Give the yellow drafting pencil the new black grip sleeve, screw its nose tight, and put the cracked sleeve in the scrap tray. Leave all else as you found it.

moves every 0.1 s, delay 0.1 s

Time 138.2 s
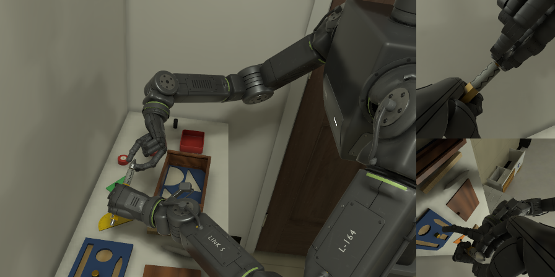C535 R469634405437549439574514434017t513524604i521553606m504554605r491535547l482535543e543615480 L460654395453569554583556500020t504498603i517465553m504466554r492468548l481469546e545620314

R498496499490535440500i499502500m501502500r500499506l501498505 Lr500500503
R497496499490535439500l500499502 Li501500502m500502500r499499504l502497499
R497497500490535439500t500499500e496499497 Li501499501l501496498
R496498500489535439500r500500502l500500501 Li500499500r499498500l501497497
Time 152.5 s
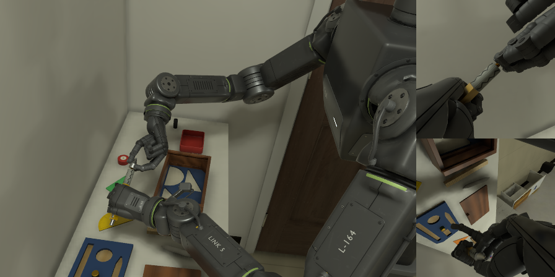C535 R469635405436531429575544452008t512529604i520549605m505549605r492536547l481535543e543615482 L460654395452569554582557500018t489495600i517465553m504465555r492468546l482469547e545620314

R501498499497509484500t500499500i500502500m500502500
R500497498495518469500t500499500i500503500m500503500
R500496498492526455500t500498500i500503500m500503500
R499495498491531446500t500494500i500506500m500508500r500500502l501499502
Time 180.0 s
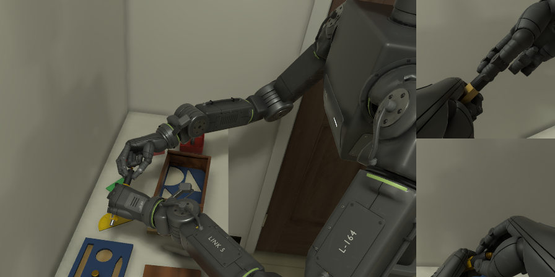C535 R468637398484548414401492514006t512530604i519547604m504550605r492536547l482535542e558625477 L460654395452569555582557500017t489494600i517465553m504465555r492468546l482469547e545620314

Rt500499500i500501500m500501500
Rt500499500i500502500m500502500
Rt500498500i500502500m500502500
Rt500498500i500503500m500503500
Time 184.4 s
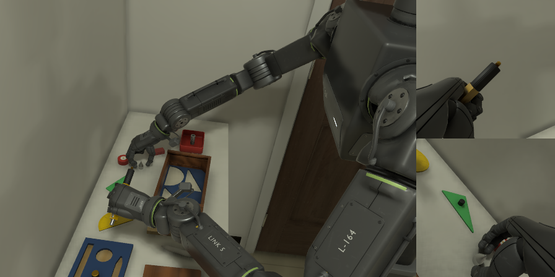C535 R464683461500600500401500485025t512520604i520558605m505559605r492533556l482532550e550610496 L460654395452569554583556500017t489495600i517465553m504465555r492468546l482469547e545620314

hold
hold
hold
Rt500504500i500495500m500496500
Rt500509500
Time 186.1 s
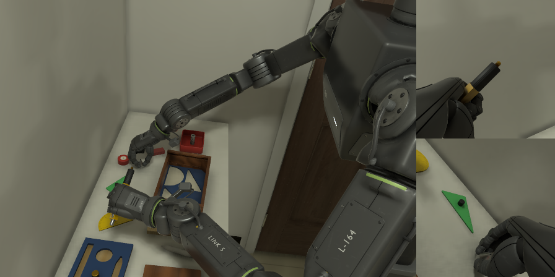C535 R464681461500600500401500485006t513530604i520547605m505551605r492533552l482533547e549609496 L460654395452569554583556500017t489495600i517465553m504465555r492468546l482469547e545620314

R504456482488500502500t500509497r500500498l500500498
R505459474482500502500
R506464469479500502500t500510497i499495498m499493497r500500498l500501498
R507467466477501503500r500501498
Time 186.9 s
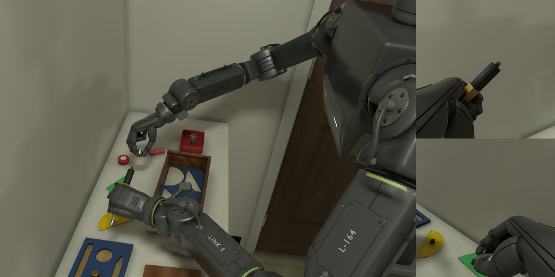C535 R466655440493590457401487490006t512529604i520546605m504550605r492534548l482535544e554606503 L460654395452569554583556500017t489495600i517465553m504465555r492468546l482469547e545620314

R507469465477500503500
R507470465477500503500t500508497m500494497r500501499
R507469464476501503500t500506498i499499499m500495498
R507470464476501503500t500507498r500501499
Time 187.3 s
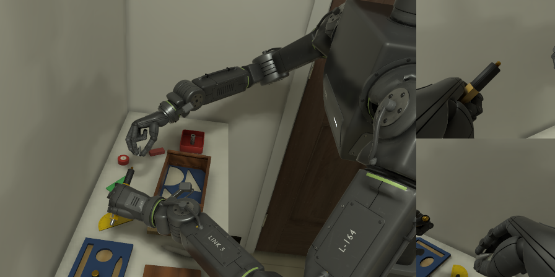C535 R468644427489574434402480494006t512529604i520546605m504550605r491535547l482535543e556609502 L460654395452569554583556500017t489495600i517465553m504465555r492468546l482469547e545620314

R507471464477501503500t500510497i499497499m500494497
R506474465479500503500t501514495i499494498m500492496
R505482467483500502500t500510497i499496499m500494497
R502494471
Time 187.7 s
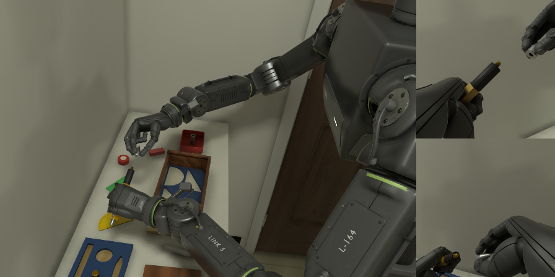C535 R469633414485553416403475501006t513530604i520546605m505550605r492536547l482535543e558614496 L460654395452569554583556500017t489495600i517465553m504465555r492468546l482469547e545620314

R500502479t500509497i499498499
R500503489
hold
Rt500508497i500497499
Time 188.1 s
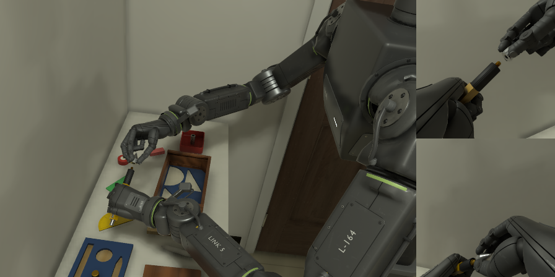C535 R469633407485548413403475503007t512529604i519547605m505550605r492536547l482535543e557618490 L460654395452569554583556500017t489494600i517465553m504465555r492468546l482469547e545620314

Rt500509497
Rm500493497
R501500498500501501500
R502500496500503502500
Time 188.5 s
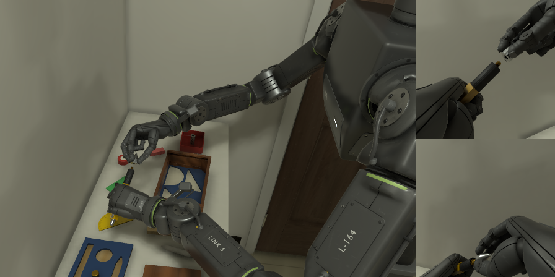C535 R469633407485548414403475503006t512529604i520546605m505550605r492536547l482535543e557619490 L460654395452569554583556500017t489495600i517465553m504465555r492468546l482469547e545620314

R502501495501503502500
R502502495
R501503495
R500502496500501500500
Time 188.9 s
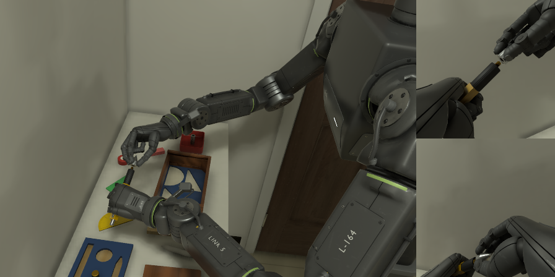C535 R469634405482548414404473505006t512529604i520546605m505550605r492536547l482535543e560622486 L460654395452569554583557500017t489495600i517465553m504465555r492468546l482469547e545620314

R500502496
R500501497500501499500
R501500497499503494500
R501500497498507487500
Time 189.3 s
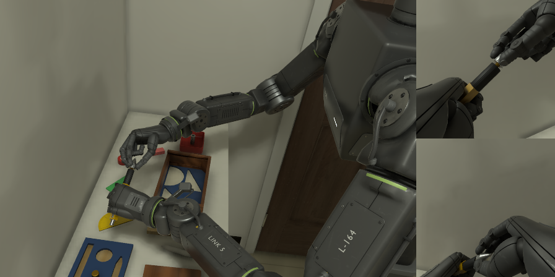C535 R469634404481548415404474506006t512529604i520546605m505550605r492536547l482535543e560623484 L460654395452569554583556500017t489495600i517465553m504465555r492468546l482469547e545620314

R501500498496514475500e513518465
R500500499494521463500t500512496i499497499m500492496
R500500499493526453500t500513495i499496499e495509460
R500500499492528449500t500515495m500491496e475496477
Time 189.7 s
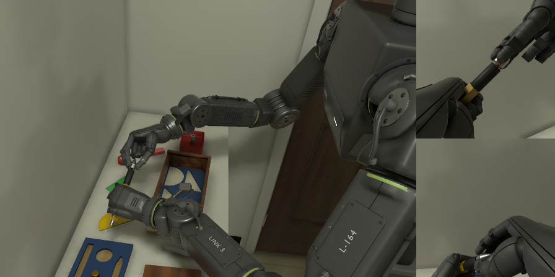C535 R468634404482549414403507524006t512529604i520546605m505550605r492536547l482535543e563628474 L460654395452569555582557500017t489495600i517465553m504465554r492468546l482469547e545620314

R500500500493527452500e462485495
R500500501495523460500i499496498e461481503
R500500501497516471500t500514495e469484504
R501500501498509484500t500512496i499497499m500492497
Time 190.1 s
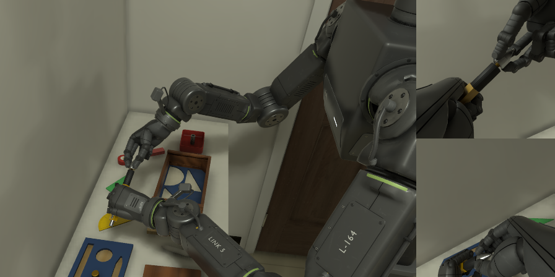C535 R468634404483549415433557547005t512530604i520546605m505550605r492536547l482535543e554625469 L460654395452569555582557500017t489495600i517465553m504465554r492468546l482469547e546620314

Rt500510496i499498499m500493497
Rm500492496
Rm500493497
Rt501512496m500492496
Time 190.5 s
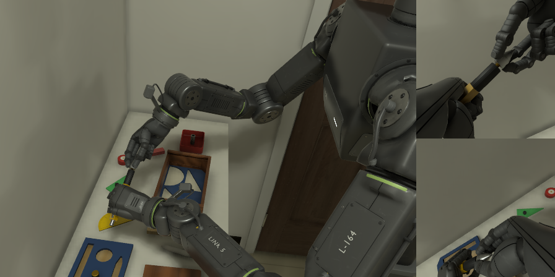C535 R468635404483549415441564549006t511529604i519546604m505550605r492536547l482535543e549623470 L460654395452569555582557500017t489495600i517465553m504465554r492468546l482469547e545621314

Rt500506499i500499500m500496499
R502500500498499500500t500501500i500500501m499500500e499497506
R502500501497496504500t500499500i500501500m499501500e501497511
R502501501497492510500t500499500i500502500m500502500
R501501501498481521500t500498500i500503500m500502500
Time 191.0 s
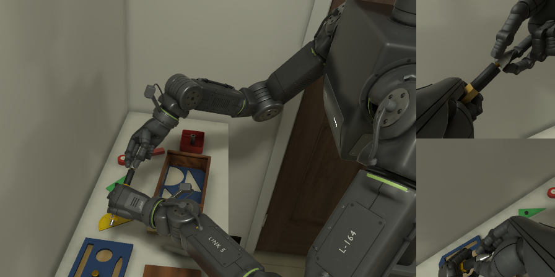C535 R468635404484547413438563546009t511528604i520547605m505552605r492536547l482535543e550623472 L460654395452569555582557500017t489495600i517465553m504465554r492468546l482469547e546620314

R500501500498467535500t500497500i500503500m500503500 L501499501500500500500
R499500501499459543500t500493500i500509500m500505500r500499503l500498502
R499499502501458544500t501495500i500510499l500499502
R497498503503460542500t501496500i500510499r500499506l500498505
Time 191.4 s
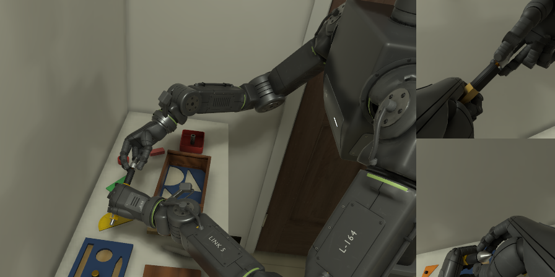C535 R469635403501544410406531514019t511523604i520554605m505556605r492535548l482534544e552621481 L460654395452569555582557500017t489495600i517465553m504465554r492468546l482469547e545620314

R496497503507460542500i500504500m500502500r500499505l501499503
R496496502510459543500i500500501r500500503l500500502
R498495500514457546500i500498501r500500502l500500501
R500494497517456550500r500500502l500500501
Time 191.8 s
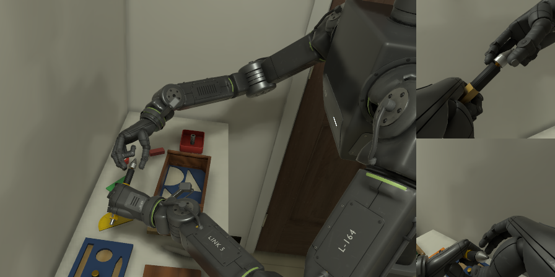C535 R468635404519560422408483465025t512521604i520560605m505558605r492534553l482533547e545613487 L460654396452569555582557500017t489495600i517465553m504465554r492468546l482469547e545620314

R503494497517459554500
R504495498515463558500l501500501
R506497499512465560500l500500501
R506499500510466561500l500500501
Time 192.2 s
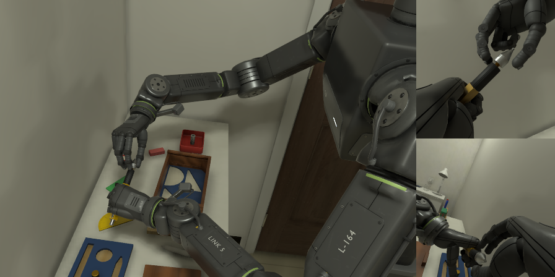C535 R468634404503584445461450423025t512521604i520558605m505558605r492534555l482533548e539611482 L460654395452569555582557500017t489495600i517465553m504465554r492468546l482469547e545620314

R506500500510467561500l500500501e500501499 L501499500
R506500500509467561500e500500501
R505501501510467561500
R505502502510466560500
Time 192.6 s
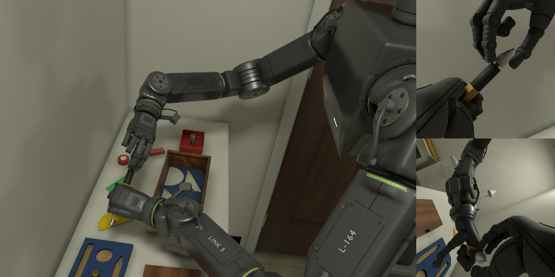C535 R469634404461578450532461414025t512521604i520558605m505558605r492534555l482533549e540612482 L460654395452569555582557500017t489495600i517465553m504465555r492468546l482469547e545620314

R504503502510467560500
R504504502510467560500
R503503502508470554500
R502502502507476544500
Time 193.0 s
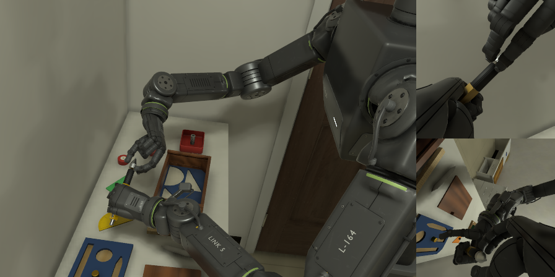C535 R469635404437547438575515435025t512521604i520558605m505558605r492534555l482533549e541612483 L460654395452569555582557500017t489495600i517465553m504465554r492468546l482469547e545620314

R501501501505484529500
hold
R501500500501497505500
hold
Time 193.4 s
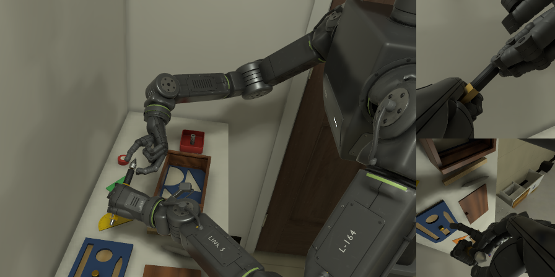C535 R469635404437530429576544451025t512521604i520558605m505558605r492534555l482533549e542613484 L460654395452569555582557500017t489495600i517465553m504465554r492468546l482469547e545620314

R501499501
Rt500499500
R501499501500501499500t500505500i500495500m500496500
R501499501500502499500t500509500
R501499501500502498500t500504500i500495500m500496500
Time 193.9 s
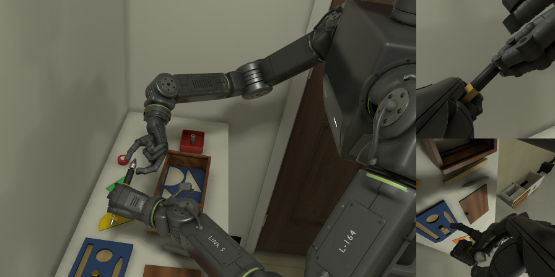C535 R469635404437530429576544451024t512521604i520558605m505558605r492534555l482533549e542613484 L460654395452569555582557500017t489495600i517465553m504465554r492468546l482469547e545620314

Rt500503500i500495500m500496500
R501499500500503495500t500503500i500495500m500496500
R501499499498506489500m500496500
R501497499496514475500t501501499i500498499m500500499e496497498
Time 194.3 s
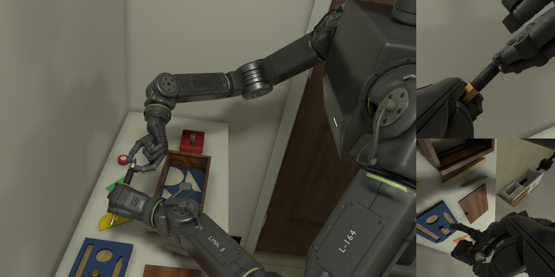C535 R469635405436532430576541449013t512527604i520552606m505552605r492534555l482533549e542613484 L460654395452569555582557500017t489495600i517465553m504465555r492468546l482469547e545620314

R500496498493523459500t501506498i499497498m500499499r500500499l501500499
R499495498491530447500t502509497i499496498m500497498r500500497l501500498
R499495498490533441500t502510497i499495498
R498496498490534439500t501510497i499494498m500495498l500500498
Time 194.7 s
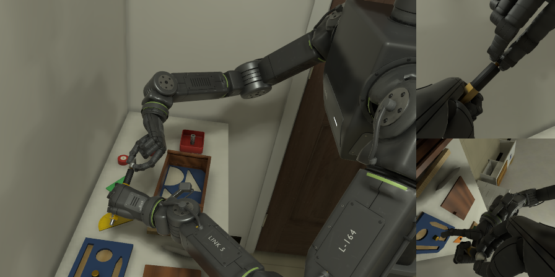C535 R469635405439554442570504429010t512528604i520551605m505552604r492534554l482533549e541612483 L460654395453569555582557500017t489495600i517465553m504465554r492468546l482469547e545620314

R497496499489534439500t501511496i499493498m500495498r500500498l500500498e495498497
R496497500489535439500r500500498
R496498500490535439500t502512496m500495498r500500498l501501498
R496499501490534439500r500500498
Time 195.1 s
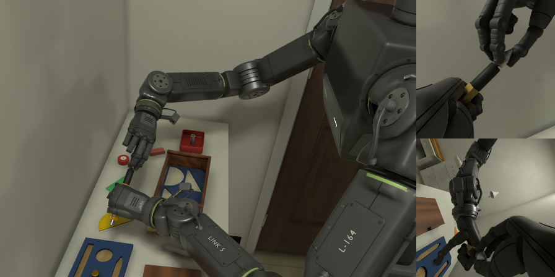C535 R468634404469582451518455413009t512529603i520550605m505551604r492534551l482533546e540612482 L460654395453569555583556500017t489495600i517465553m504465554r492468546l482469547e545620314

R496500501490534439500r500500498l500501498
R497501502489534439500e499497504
R497502502490535439500r500501498l500500498
R498503503490535439500
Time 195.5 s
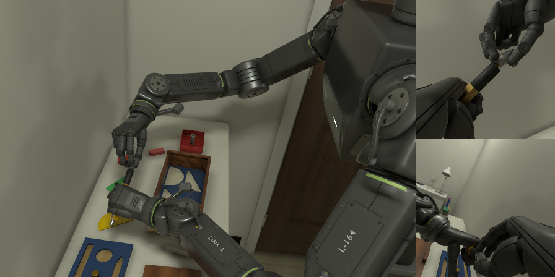C535 R468635404511581443447456428009t513529604i520550605m505551604r492534549l482534544e539611482 L460654395453569555583556500017t489495600i517465553m504465555r492468546l482469547e545620314

R499503503490535439500
R500504503490534440500
R501504503490534440500r499501499l500501500
R502504502490534439500e500495509
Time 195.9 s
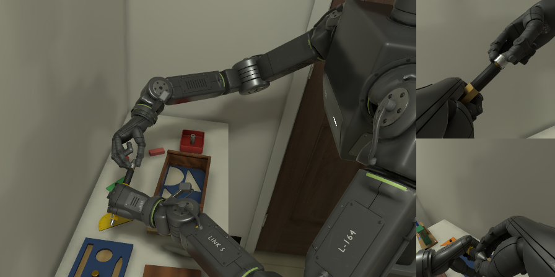C535 R468635405534552422407506464009t513529604i520550605m505551604r492535548l482534543e540610485 L460654395453569555582557500017t489494600i517465553m504465555r492468546l482469547e545620314

R503504502490535439500e500494509
R504503502490535438500e500495508
R505502501490535439500e500496506
R506502500489534439500e500497504
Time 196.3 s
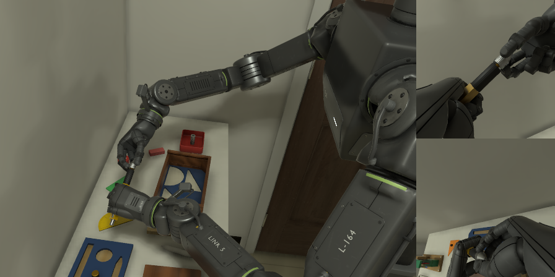C535 R468635405521516404428569495009t513529604i520550605m505551604r491536547l482535543e541608488 L460654395452569554582557500018t489495600i517465553m504465555r492468546l482469547e545620314

R506501500489534439500
R506501499489534438500
R506499499490534438500
R506498498491530445500
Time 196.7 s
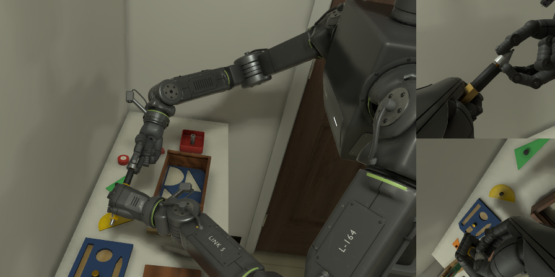C535 R468635405483498402494600499009t513529604i520550605m505551604r491536547l482535543e541607490 L460654395452569555582557500017t489495600i517465553m504465554r492468546l482469547e546620314

R505498499493524456500
R503499499495516472500t501510497i499495498m499497499
R502499499498508486500t501507498i499496499m500498500
hold
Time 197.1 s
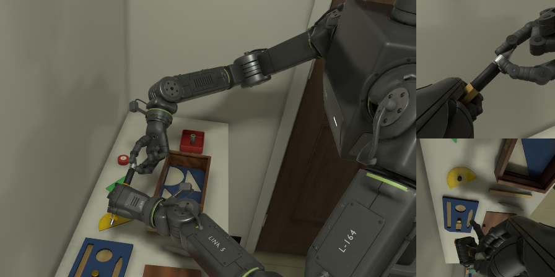C535 R469635405453506412546587481009t512529604i520550605m505551604r491536547l482535543e541607490 L460654395452569555582557500017t489495600i517465553m504465554r492468546l482469547e546620314

R501499500500500499500
Rm500497499
hold
Rt501504499i500498499m500499499
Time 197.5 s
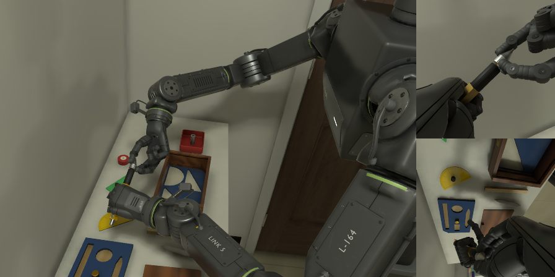C535 R469635405451507413549585479010t512528604i520550605m506551605r491536547l482535543e540607489 L460654395452569555582557500017t489495600i517465553m504465554r492468546l482469547e546620314

R501499500500500501500t500499500i500501500m500501500
R501500500500497505500
R501500500502494512500t500498500i500502500m500502500
R499501501504486525500t500498500i500502500m500503500
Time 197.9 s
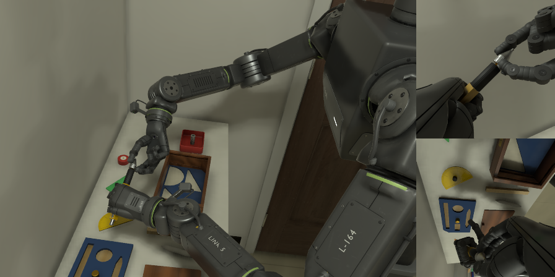C535 R469635405453506412547586481012t512527604i520551605m505552604r491536547l482535543e540607489 L460654395452569555582557500017t489495600i517465553m504465554r492468546l482469547e545620314

R498501501507477542500t500497500i500504500m500504500e499499501
R497501501509470554500t500495500i500506500m500504500r500499503l500499501
R496500501510467559500m500504501l500498504
R496499501511466561500r501497504l500499503
